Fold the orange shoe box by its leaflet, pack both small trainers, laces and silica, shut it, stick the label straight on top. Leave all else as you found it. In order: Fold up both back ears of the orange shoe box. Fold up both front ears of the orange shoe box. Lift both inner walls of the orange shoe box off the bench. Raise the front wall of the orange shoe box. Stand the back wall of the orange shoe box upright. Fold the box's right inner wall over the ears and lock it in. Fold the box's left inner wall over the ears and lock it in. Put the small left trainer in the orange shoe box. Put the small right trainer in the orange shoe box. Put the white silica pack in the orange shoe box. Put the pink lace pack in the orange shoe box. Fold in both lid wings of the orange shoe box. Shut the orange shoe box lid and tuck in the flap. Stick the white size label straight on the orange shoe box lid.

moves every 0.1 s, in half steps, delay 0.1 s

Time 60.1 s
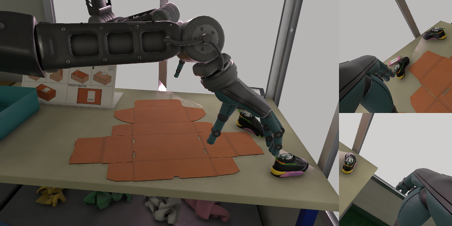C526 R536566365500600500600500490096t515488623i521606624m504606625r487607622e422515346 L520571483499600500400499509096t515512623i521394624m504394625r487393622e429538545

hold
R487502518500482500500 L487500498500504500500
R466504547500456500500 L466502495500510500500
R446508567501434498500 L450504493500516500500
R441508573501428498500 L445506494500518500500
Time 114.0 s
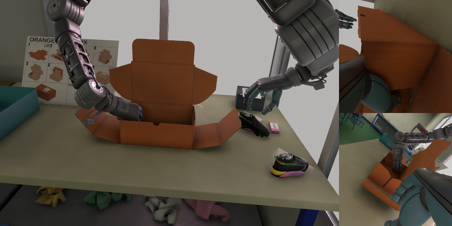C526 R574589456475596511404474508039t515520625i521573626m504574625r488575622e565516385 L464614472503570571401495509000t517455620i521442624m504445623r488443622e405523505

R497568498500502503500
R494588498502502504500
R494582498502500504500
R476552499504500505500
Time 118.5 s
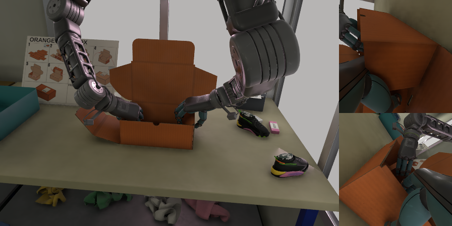C526 R519609463487590541402482509039t515521624i521573625m504577625r488573622e538523368 L464614472503570571401495509000t517456620i520442624m504445623r488443622e405523505

R505508496507502480500t501508498i500493499m500495499r500496500
R507508498506502482500t501508499i500493499m500496500r500497500
R507506498506500485500t501508499i500492499m500496500r500497500
R508506499507500488500t501508499i500491499m500496500r500497500
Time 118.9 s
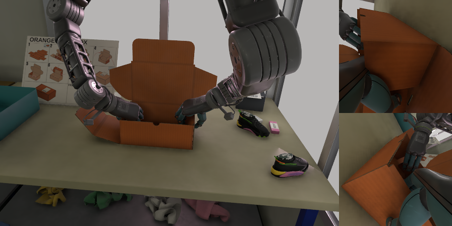C526 R520610463500589545401495510028t515527623i521569624m504571624r488568622e537522365 L464614472503570571401495509000t517456620i520442624m504445623r488443622e405523505

R510506497507500490500t501509498i500489498m500496499r500497500
R511508498508500493500t501509498i500488498m500496500r500497500
R511508498508500496500t502510498i500487497m500496500r500497500
R511506498508500499500t502510498i500486497m500496500
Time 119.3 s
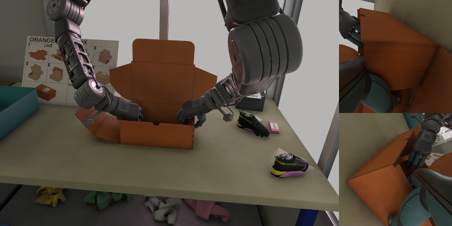C526 R521610462504587550400500509019t514532622i521566625m504566624r488564622e537521363 L464614472503571571401495509000t517456620i520442624m504445623r488443622e405523505

Rt503511497i500486496m500495498r500497500
Rt503512497i499484496m500494498r500497500
Rt503513496i499484495m500494498r500497500
Rt503514496i499483495m500494499r500495498
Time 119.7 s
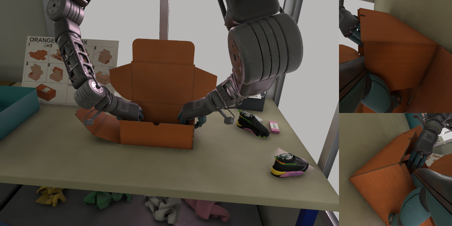C526 R522611462504585552400500509014t514535622i521564625m504563624r488562622e536521363 L464614472503571571401495509000t517456620i520442624m504445623r488443622e405523505

Rt504516495i499483494m500493498r500495498
Rt504517494i499482494
Rt505519493i499482493m501493497
hold
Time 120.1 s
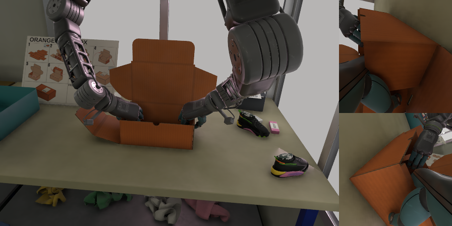C526 R522611462504585552400500509011t514535622i521562625m504562624r487560622e536521363 L464614472503571571401495509000t517456620i520442624m504445623r488443622e405523505

Rt505521492i500481493m501492497
Rt506521492i500480493r501496498
hold
Rt505521492i498480492m500491496
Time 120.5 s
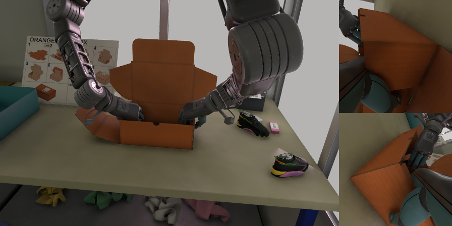C526 R522611462505585552400500509009t514537622i522561625m505560624r488560621e536521363 L464614472503571571401495509000t517456620i520442624m504445623r488443622e405523505

hold
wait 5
R503504500506500492500t506518494i498484494m500493497r500498499
R501504498511500486500t506512496i499487495m500494497r500499500
R500506497513500482500t505507498i499489496m500495498
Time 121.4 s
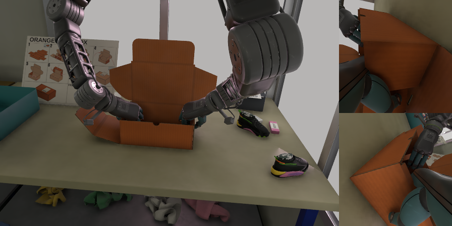C526 R522611462507584554400503509009t514536623i521560625m504560624r488559621e536520362 L464614472503570571401495509000t517456620i520442624m504445623r488443622e405523505

R498510499511500486500t504505499i499491497m500496498r499500500
R501516498507500490500t503504500i499492498m500498499
R503522500505500494500t503504499i500493498m500499499
R504528501t503504499i500495499m500501500
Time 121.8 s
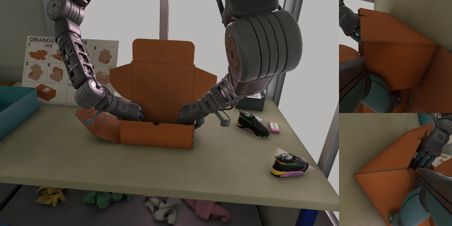C526 R521612462514579560401511509010t515534624i520558625m504558623r487559621e534519360 L464614472503571571401495509000t517456620i520442624m504445623r488443622e405523505

R504530501t502503499i500496499r501500500
Rt500504499i500499500m500502502
R506522499
Rt501503499r500501500
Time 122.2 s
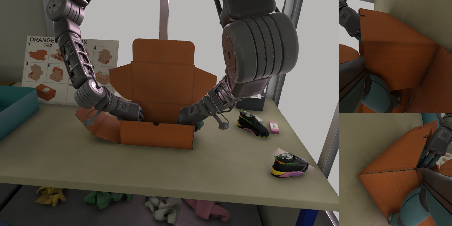C526 R521614462516580558401513510010t514533624i520556624m504560624r488559621e533520361 L464614472503571571401495509000t517456620i520442624m504445623r488443622e405523505

hold
hold
hold
Ri501500500
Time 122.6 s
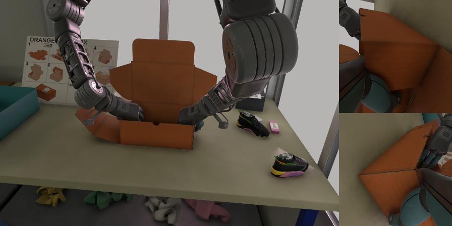C526 R521614462517581557401513510010t514533623i520557625m504561625r488560621e533520361 L464614472503571571401495509000t517456620i520442624m504445623r488443622e405523505

Rr500501500
hold
hold
Rt502505499i499498499m500499499
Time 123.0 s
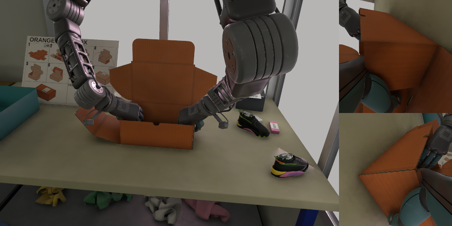C526 R521614462517580557401513510011t514534623i521557625m504561625r488561621e533520361 L464614472503571571401495509000t517456620i520442624m504445623r488443622e405523505

R506518502t502514495i499493497m500497498r500499500
R506518502507496500500t504524490i499488495m501494497r500498499
R507518500508496499500t504526489i499487495m501494498r500497499
Rm500495499
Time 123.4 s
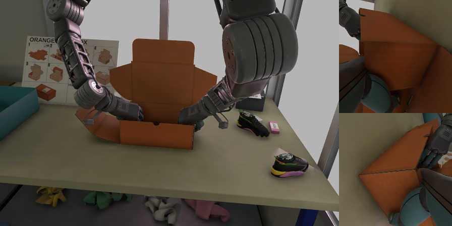C526 R522614462518580557402514511005t514536623i521556624m504556623r488559620e533520361 L464614472503571571401495509000t517456620i520442624m504445623r488443622e405523505

R507518500
Ri500486494
hold
hold
R506526502t504520492i500489496m500498499
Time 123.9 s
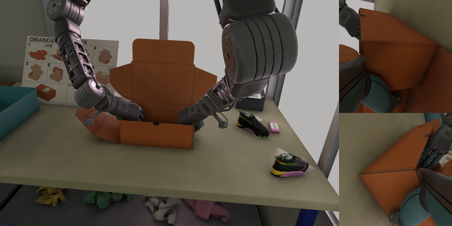C526 R522614462518580557402515511004t514537623i520556624m504556623r488558620e533520361 L464614472503571571401495509000t517456620i520442624m504445623r488443622e405523505

R504532501t503516494i500491497m500499500r500501501
Rt503514495i500493497m501500500
Rt503512496
Rt502511497i500494498m500501500
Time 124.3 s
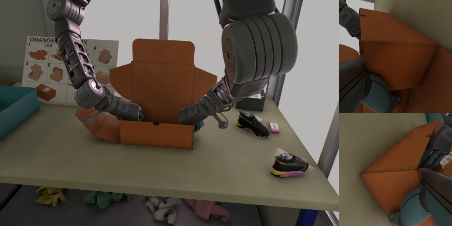C526 R522614462519580557402517509005t514536623i521557624m504556623r488559621e533520361 L464614472503571571401495509000t517456620i520442624m504445623r488443622e405523505

Rt502508498i500496499
Rt500503499i500498500m499500500
Rt500499500i500501500m500501500r500501500
Rt500497500i500503500m501503500r500504500
Ri500503500
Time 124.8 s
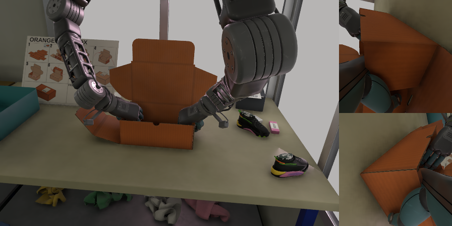C526 R522614462518580557402517508010t514533623i521558625m504558623r488560621e533520361 L464614472503571571401495509000t517456620i520442624m504445623r488443622e405523506

Rm500502500
Ri500501500
hold
hold
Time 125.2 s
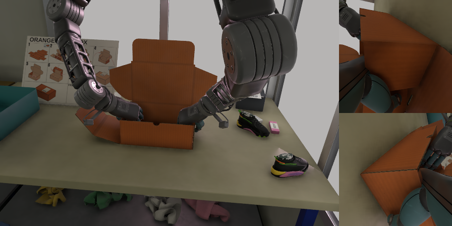C526 R522615462518580557402517508013t514532623i521560625m504560623r488563621e533520361 L464614472503571571401495509000t517456620i520442624m504445623r488443622e405523506

hold
R506520502502502514500t501497501i500498501m500499502r500496501
R508510503498504523500
R508498506497504528500i500496500m500497501r500496500
R511490508499498524500i500494500m500495500r500494500 Lt500491497i500509497m500501500
R513490510m500495500 Lt500497499i500503499m500501500
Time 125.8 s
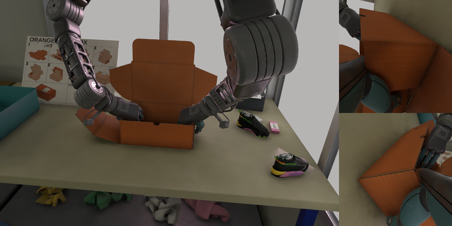C526 R521615461511585552401506511013t515529624i521557625m504558625r488558622e535521363 L464614472503571571401495509000t517456620i520442624m504445623r488443622e405523506

R508494506i500498500m500495500r500495500 Lt500501500i500499500m500499500r500499500
R505498504502498504500t500504500i500497499m500499499r500498499 Lt500503500i500497500m500497500r500496500
Rt501508498i499495498m500499498r500498499 Lt500505500i500495500m500495500r500494500
Rt501512497i499493497m500498498r500497499 Lt499520503i500483501m500483501r500487500
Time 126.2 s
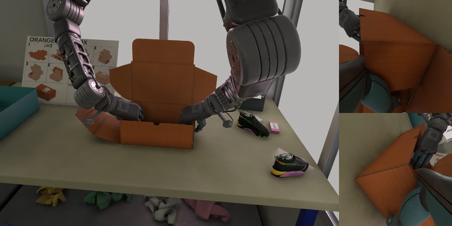C526 R521614462505585552400501510009t515531624i521555626m504555626r487555622e536521364 L464614472503570571401495509002t517459620i520440624m504443623r488441622e405523505

Rt501510497i499493497 Lt498525503i500487501m500484501
Rt501510497i500492497m500496498 Lt498525503i500491501m500488502r500490500
Rr501497499 Lt498518501m500495501r500493500
Rm500496499r501496498 Lt499511500
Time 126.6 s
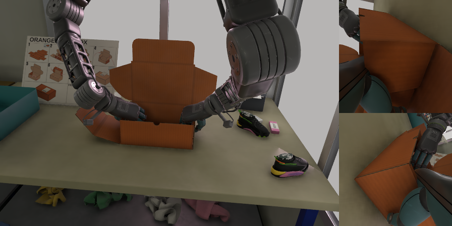C526 R522614462505585552400500509006t515534623i521554625m504555625r487554622e536521364 L464614472503570571401495509045t515486624i520425625m504426625r487427622e405523505

Lt499505500
Rt500510497r500497499 Lt499500500
Lt500497501
Lt500494501
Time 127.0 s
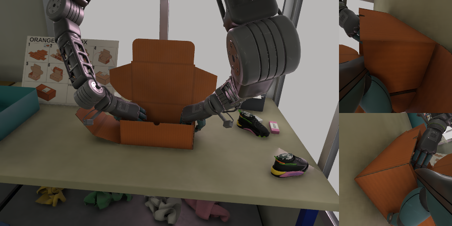C526 R521614462505585552400500509005t515534623i522554625m504554625r487554622e536521364 L464614472503570571401495509052t514492624i520425625m504425625r487424622e405523505

L499504502t501493500
L497480498t501493500
L493454492506500499500t501494500
L492436487500500497500
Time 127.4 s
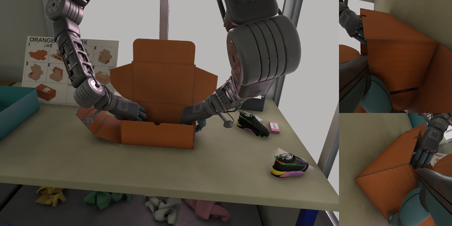C526 R522614462505585552400501509005t515533624i522553625m504554625r487554622e536521364 L463609472503569572401495509044t515484625i520425625m504425625r487424622e403522506

L489432484492500497500t500498500
L489434484482500494500
L487436480474500491500
L480436483468500489500
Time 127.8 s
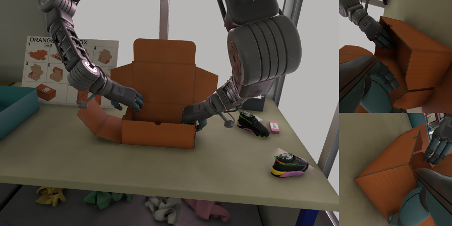C526 R522613462505585552400500509005t515533624i522553625m504554625r487554622e536521364 L461596469505577563400499509042t515482625i520425625m504425625r487424622e395516511

L472436484464502488500
L450434493459504485500
L430430503455506479500
L406428513453506476500
